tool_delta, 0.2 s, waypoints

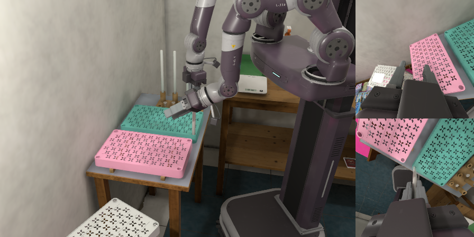R 61 604 1147, 0 100 0, -49 0 87, 13. L -26 588 993, -85 53 8, 41 55 73, 46. Base. Camera 819, 0 52 85, 100 1 0

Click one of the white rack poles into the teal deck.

R500500501500500500487 L500499502500500500500 B500500500
